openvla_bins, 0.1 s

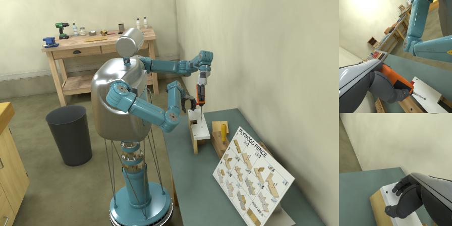R 124 -22 1942, 8 88 48, 83 -33 45, 41, tips 15 19 124, 21 75 126, 4 75 125. L 183 -96 1689, 8 88 46, 21 -46 86, 34, tips 27 -21 124, 20 -72 126, 4 -68 125. Base. Camera 1055, -8 -88 -47

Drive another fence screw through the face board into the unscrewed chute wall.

128 130 129 128 128 128 108 128 128 128 128 128 128 128 128 128 129 132 130 128 128 128 51 129 128 127 128 128 128 128 128 128 128 128 128
